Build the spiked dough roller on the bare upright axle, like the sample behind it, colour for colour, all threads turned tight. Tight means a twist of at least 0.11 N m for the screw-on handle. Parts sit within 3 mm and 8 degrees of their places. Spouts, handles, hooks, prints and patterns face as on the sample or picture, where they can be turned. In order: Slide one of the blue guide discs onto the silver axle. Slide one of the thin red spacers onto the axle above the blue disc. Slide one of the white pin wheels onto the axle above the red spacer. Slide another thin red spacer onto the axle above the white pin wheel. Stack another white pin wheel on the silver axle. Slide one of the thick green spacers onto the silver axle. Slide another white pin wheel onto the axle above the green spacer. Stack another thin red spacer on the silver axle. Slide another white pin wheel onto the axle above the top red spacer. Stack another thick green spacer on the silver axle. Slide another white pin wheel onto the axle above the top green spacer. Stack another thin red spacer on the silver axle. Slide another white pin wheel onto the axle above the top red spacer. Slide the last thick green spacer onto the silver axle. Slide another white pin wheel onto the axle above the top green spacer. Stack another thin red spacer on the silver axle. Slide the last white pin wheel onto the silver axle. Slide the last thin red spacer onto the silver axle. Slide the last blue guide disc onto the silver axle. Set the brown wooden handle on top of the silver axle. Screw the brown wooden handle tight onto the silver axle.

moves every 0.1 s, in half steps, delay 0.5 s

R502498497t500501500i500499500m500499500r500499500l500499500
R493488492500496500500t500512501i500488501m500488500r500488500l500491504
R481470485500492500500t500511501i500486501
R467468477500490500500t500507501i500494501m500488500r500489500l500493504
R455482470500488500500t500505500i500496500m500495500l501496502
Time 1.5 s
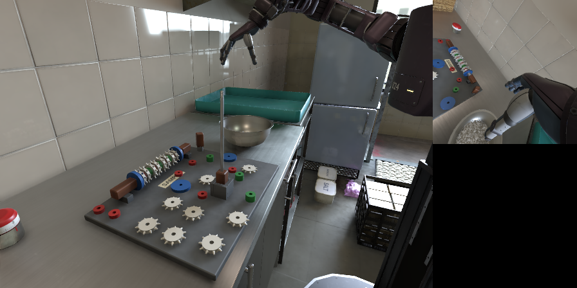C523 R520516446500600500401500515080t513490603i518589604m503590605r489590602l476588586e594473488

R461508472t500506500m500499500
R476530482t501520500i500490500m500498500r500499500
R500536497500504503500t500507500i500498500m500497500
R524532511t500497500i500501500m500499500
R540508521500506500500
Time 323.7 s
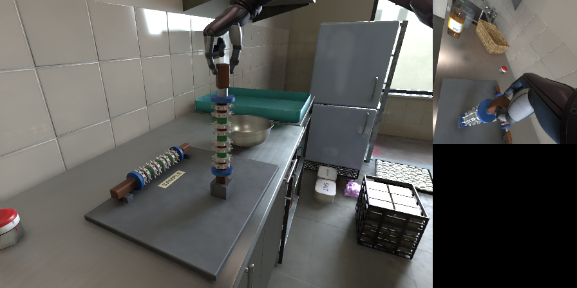C523 R505513373501600500403501476011t512522604i513555605m505537558r492534552l482533547e580454417

R501498496500544500500
R501498498500520500500
R501498498500506500500t502511498r500501499l500501499
hold
hold
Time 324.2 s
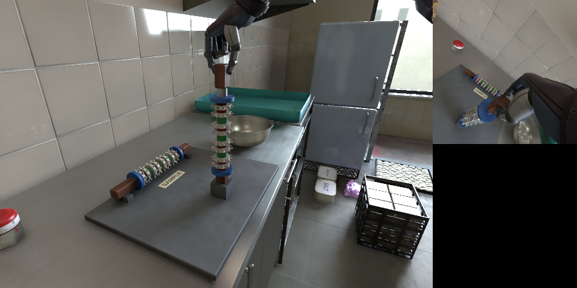C523 R504513373500600500419500559010t512523604i513555605m505537554r492534549l482534544e569443403

hold
R501498496500492500500t501508498i501492498
R501500496500480500500t500503499i500497499
R501500498500446500500t500499500i500501500e532512537
R501500498500410500500t500497500i500503500
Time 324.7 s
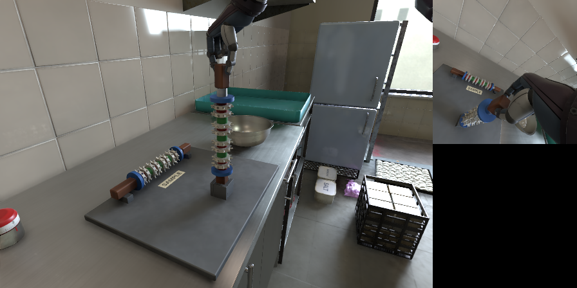C523 R505513373500600500433500574011t512523604i513555605m505538553r492535548l482535543e566442399

R504500498500390500500t500495500i500505500
R503500500500388500500t500492500i501508500m500499504r500500503l500499503e554546567
R500500497500392500500t500494500i500507500m500499506r500499503
R498498496499400502500i500503500m500499506r500499506l501498505
R498498496500404500500t500499500m500500505l500499502
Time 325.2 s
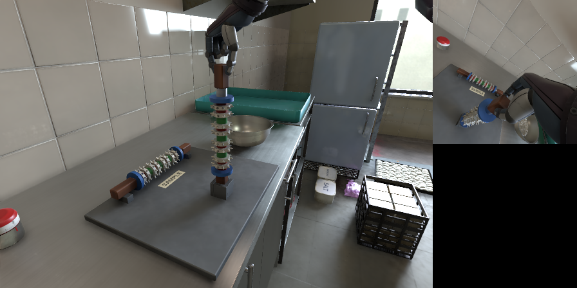C523 R504513373500600500421500561012t513522604i512556605m505538553r492535547l482535543e569443402

R500500497500404500500m500500504r500499504l501498503
R500500497500402500500l500499502
R501500498500396500500
R501500496500396500500r500500501l500500501
R501500496499414502500l500500501
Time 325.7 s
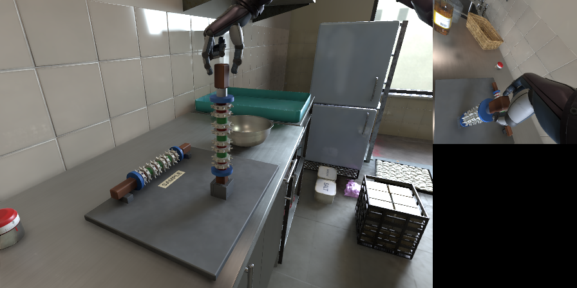C523 R505513373501600500404501471023t513514604i513565605m505536558r492534551l482534546e580454418

R499500494499444502500e465514483
R502500497500472500500
hold
hold
hold
